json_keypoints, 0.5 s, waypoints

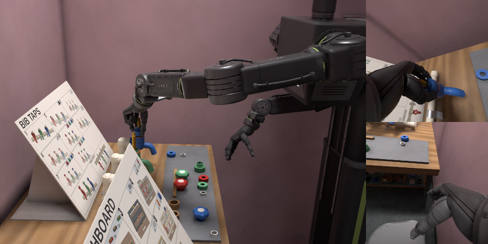R 208 -198 -25, -3 54 -84, 84 -44 -31, 81, tips 13 -10 103, 18 89 104, 3 90 105, -11 90 102, -24 88 86. L 585 -89 122, -1 3 -100, -51 86 3, 27, tips 14 -18 105, 21 -59 105, 5 -58 105, -8 -33 49, -18 -34 44. Camera 573 1100 570, -10 -94 -33, -99 10 3
{"right": {"points": [211.0, -262.8, 76.1, 165.4, -175.7, -9.1, 249.8, -220.4, -40.6], "thumb": [12.6, -10.4, 103.3], "index": [17.7, 89.0, 104.3], "middle": [3.3, 89.6, 105.3], "ring": [-10.5, 89.9, 102.2], "little": [-23.7, 87.8, 85.8]}, "left": {"points": [586.3, -92.2, 242.3, 573.4, -68.4, 123.0, 597.6, -109.3, 121.7], "thumb": [13.8, -18.4, 104.6], "index": [20.9, -58.6, 105.1], "middle": [4.6, -58.3, 105.5], "ring": [-7.9, -33.4, 48.8], "little": [-17.8, -33.9, 43.6]}}

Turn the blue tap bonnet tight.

{"right": {"points": [210.4, -263.3, 76.2, 164.9, -176.2, -9.1, 249.3, -220.9, -40.6]}, "left": {"points": [585.1, -89.7, 242.9, 587.6, -73.8, 122.9, 582.8, -106.4, 123.0], "thumb": [14.8, -33.6, 100.5], "index": [19.0, -49.8, 102.9], "middle": [4.6, -50.0, 102.5], "ring": [-7.9, -34.4, 48.1], "little": [-17.6, -33.9, 43.5]}}
